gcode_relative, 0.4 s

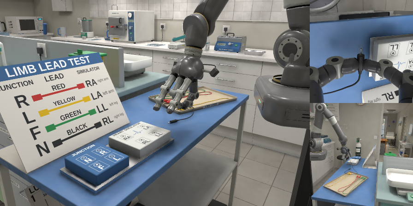R 404 35 107, 13 25 -96, 43 86 28, 5, tips 0 -17 157, 30 108 171, 0 12 160, -30 95 177. Base. Camera 299 857 409, 22 -92 -33, -97 -24 1

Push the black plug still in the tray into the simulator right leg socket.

G91 G1 X4.5 Y66.6 Z-7.3 A2.4 B-1.1 C2.8 S0.0
